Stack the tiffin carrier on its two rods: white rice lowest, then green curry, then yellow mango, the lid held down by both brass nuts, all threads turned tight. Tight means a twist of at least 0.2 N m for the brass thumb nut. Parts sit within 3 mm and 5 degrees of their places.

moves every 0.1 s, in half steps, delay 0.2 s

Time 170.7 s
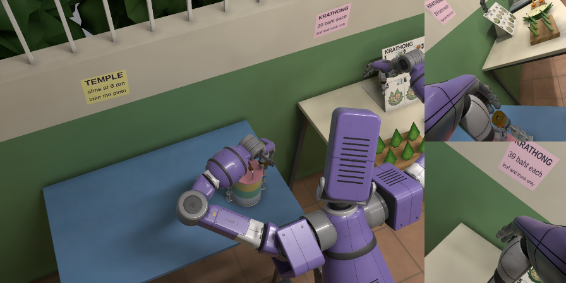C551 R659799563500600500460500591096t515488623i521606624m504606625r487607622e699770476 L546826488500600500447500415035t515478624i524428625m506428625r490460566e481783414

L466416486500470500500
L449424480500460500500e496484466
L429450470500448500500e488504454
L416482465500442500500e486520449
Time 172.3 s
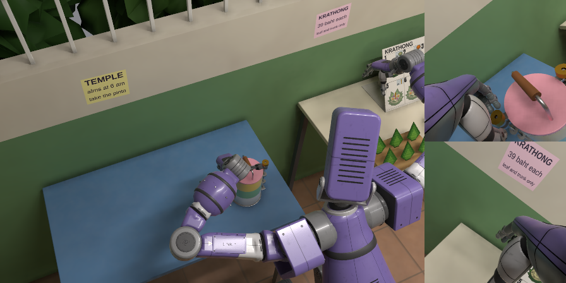C551 R659799563500600500460500591096t515488623i521606624m504606625r487607622e699770476 L512826474500600500533500406036t515479624i524428625m506428625r490460566e477791388

L500500502t500493500i500506500m500506500
L499502506t500488500i500512500m500511500
Lt500492498i500504499m500503499r500500499
L500500502500498500500t500501500i500501500m500501500r500500501
Lt501494498i500503499m500503499r500499500
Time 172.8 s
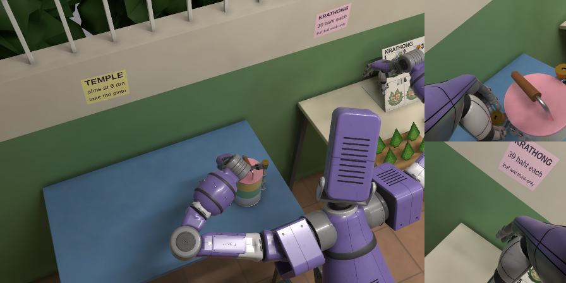C551 R659799563500600500460500591096t515488623i521606624m504606625r487607622e699770476 L512826474500600500533500405024t515473624i524433626m506434625r490460566e477791389

Lt502480494i499511497m500510497r500499498
Lt503468488i498517495m499515494r500500497
Lt504464485i497517494m499516493r500500497
Lm499516493r500500497
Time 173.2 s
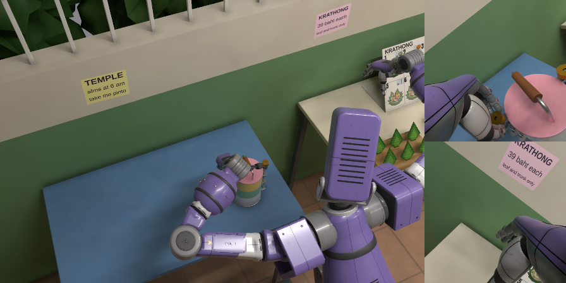C551 R659799563500600500460500591096t515488623i521606624m504606625r487607622e699770476 L512826474500600500533500406020t515472624i524437625m506436625r490459565e477791389

L500500502500504500500r500500497
L498500501500518500500r500500497
L498500501500538500500t505467485m500515493r500499497
L500500500500560500500t504469487i498515495m500513494r500499497
